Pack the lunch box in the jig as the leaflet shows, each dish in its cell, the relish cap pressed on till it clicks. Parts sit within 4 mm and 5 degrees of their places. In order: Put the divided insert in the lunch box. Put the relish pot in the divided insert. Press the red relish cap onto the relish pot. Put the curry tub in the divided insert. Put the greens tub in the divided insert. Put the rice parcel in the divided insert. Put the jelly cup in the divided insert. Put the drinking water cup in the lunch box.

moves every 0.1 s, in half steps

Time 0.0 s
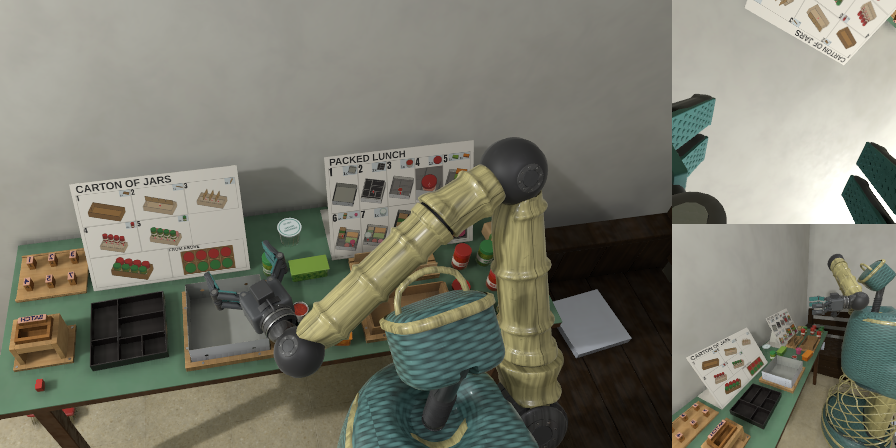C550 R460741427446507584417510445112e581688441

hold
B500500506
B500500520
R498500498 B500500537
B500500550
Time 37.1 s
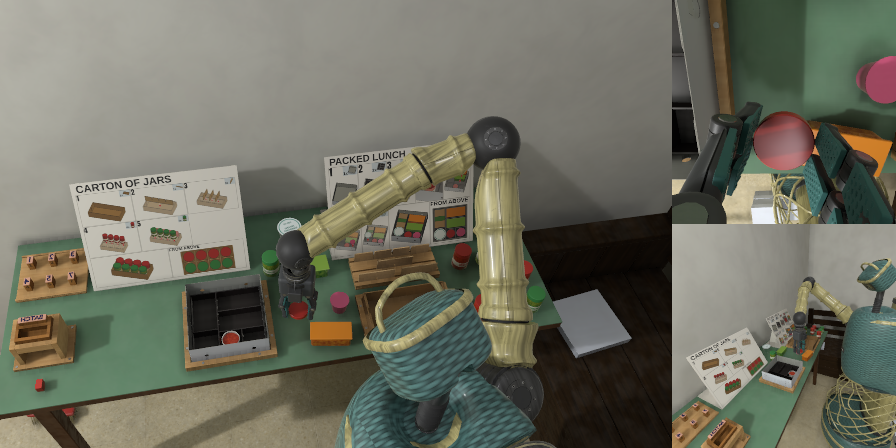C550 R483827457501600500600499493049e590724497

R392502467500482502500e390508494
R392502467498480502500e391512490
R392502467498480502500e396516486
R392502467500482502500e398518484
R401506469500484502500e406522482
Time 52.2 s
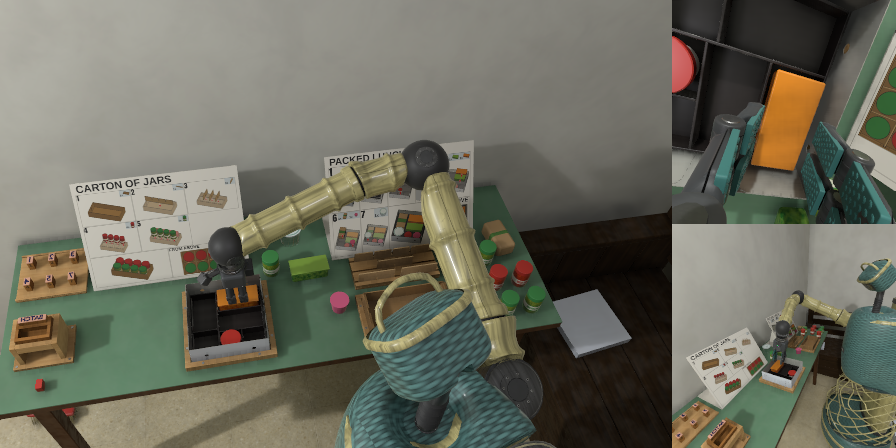C550 R446830473497598518481482597046e558749505

R501480496
hold
hold
hold
hold
R512488508498500498500
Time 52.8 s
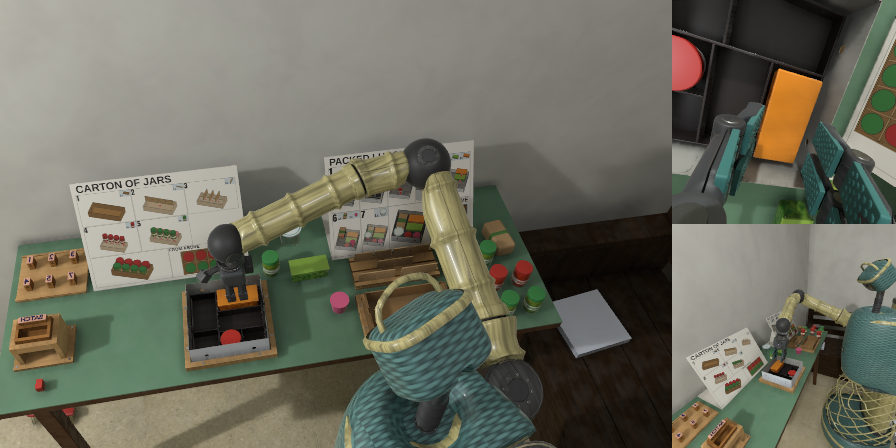C550 R446827473497598518481482597046e558748504

R528480516496500499506
R552484531494498499500e562504519
R573498543494498499511e584516528
R587504550491498498500e598520527
R592504553491498498505e606520523
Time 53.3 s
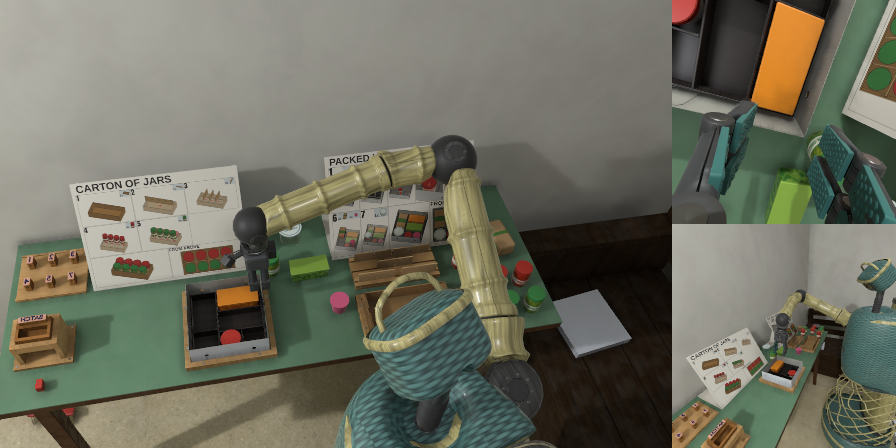C550 R462825482498599512480488597057e577749510

R594504553491498498500e607520519
R597504556491500498506e610522514
R595504557493500497500e604522507
R592504553493498497505e601522502
R582506547491498498500e590526500
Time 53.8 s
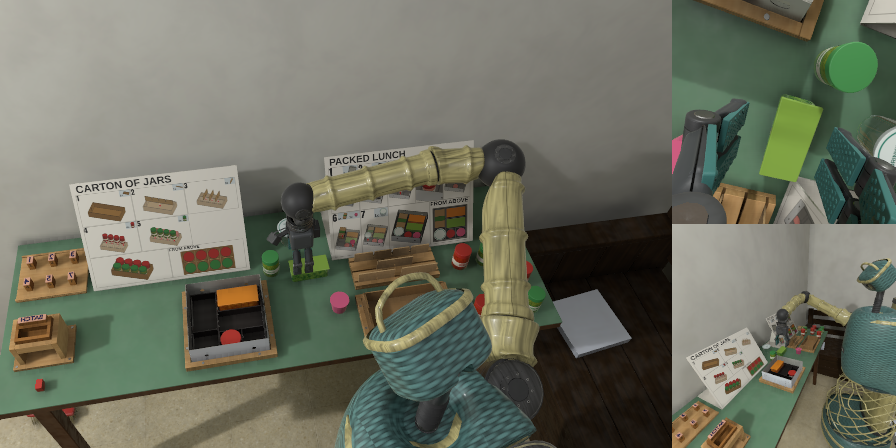C550 R488826498499600505478495597072e607756513

R570514540493500497500e574528500
R543526525495500497500
R519532510
R505522503498500498500
R500506500
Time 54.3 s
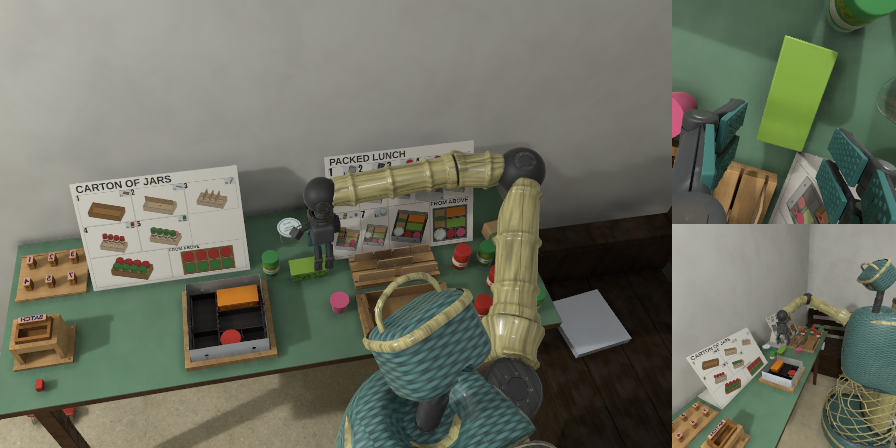C550 R499832504500600500478500597072e618761513

hold
hold
hold
hold
R492518500
